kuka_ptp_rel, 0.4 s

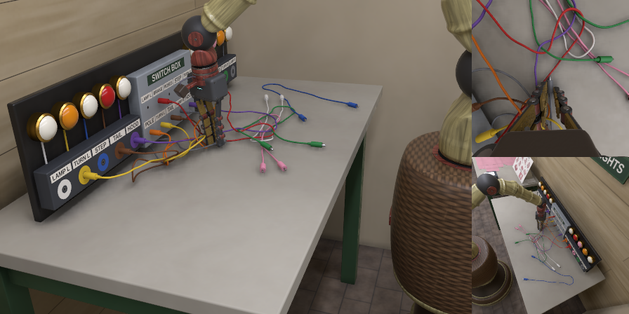R joints -7 23 28 80 -9 52 125, 647 40 824, -3 -13 -99, -92 38 -2, 13. Torso joints 97. Base. Camera 126 1161 1331, 35 -84 -42, -93 -37 -4

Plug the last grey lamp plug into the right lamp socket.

PTP_REL {A1 0.03, A2 -1.99, A3 -1.28, A4 0.22, A5 0.34, A6 2.95, A7 -0.61}
GRIP(7.4)
